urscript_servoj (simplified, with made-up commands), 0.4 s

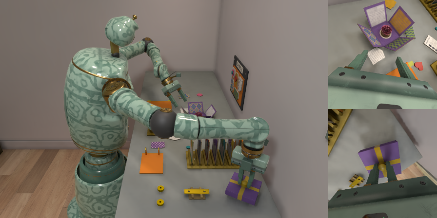R joints 125 72 -119 66 -116 104 -83, 504 -608 63, -6 -5 -100, 68 -73 0, 21. L joints 114 43 -113 134 60 -52 73, 472 48 60, 42 -53 -74, -79 -62 0, 80. Torso joints 194. Base. Camera 72 -1186 713, 21 86 -47, 97 -24 -1
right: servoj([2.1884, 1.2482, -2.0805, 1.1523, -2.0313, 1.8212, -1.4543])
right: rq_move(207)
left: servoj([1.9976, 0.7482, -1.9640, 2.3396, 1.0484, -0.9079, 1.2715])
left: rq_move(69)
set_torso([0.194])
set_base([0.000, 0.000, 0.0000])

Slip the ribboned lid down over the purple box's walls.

right: servoj([2.3893, 1.2083, -2.1086, 1.1824, -2.1353, 2.0761, -1.6579])
right: rq_move(222)
set_base([0.000, 0.000, 0.0004])
